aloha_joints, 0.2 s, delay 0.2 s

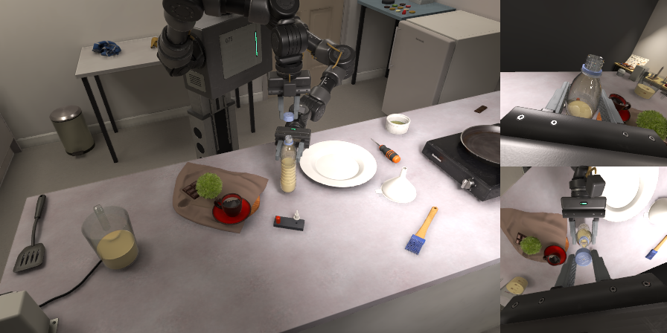R joints 137 19 -134 90 -65 44 -159, 558 -239 303, 0 0 -100, 74 68 0, 29. L joints 78 -1 -113 87 23 -28 -99, 564 -248 161, 50 -86 -9, -87 -50 0, 52. Torso joints 780. Base. Camera 1098 -904 796, -57 53 -62, 71 70 -6
[1.364, -0.021, -1.969, 1.514, 0.403, -0.497, -1.728, 0.47, 2.387, 0.332, -2.332, 1.569, -1.143, 0.764, -2.782, 0.26, 0.780, 0.000, 0.000, 0.000]

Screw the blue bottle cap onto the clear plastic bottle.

[1.326, -0.030, -1.989, 1.479, 0.435, -0.473, -1.754, 0.46, 2.333, 0.359, -2.329, 1.627, -1.090, 0.683, -2.812, 0.23, 0.780, 0.000, 0.000, 0.000]
